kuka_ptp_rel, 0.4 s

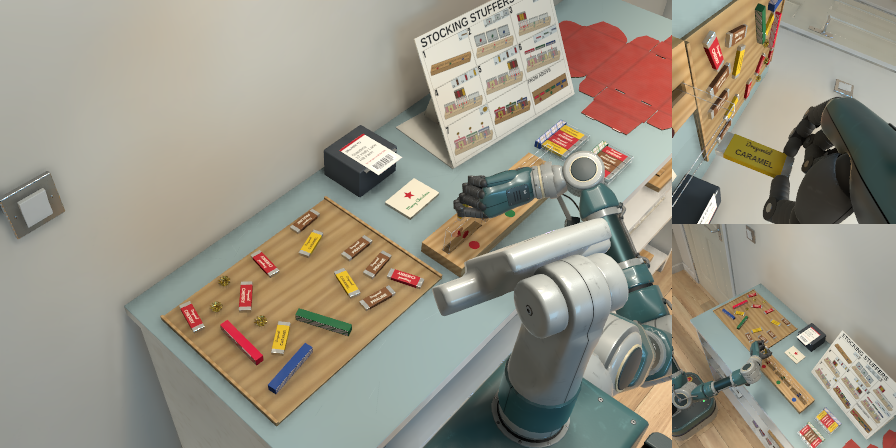R joints -12 44 46 97 107 -78 -136, 455 -464 156, 93 -1 -37, 0 100 -1, 10, tips 17 30 106, 18 64 108, 6 45 65, -10 42 57, -22 41 52. Torso joints 719. Base. Camera -89 419 1149, 48 -49 -73, -72 -69 -2

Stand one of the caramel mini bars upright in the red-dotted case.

PTP_REL {A1 0.01, A2 -2.27, A3 -1.23, A4 -1.73, A5 -0.89, A6 0.14, A7 -3.82}
GRIP(0.0)
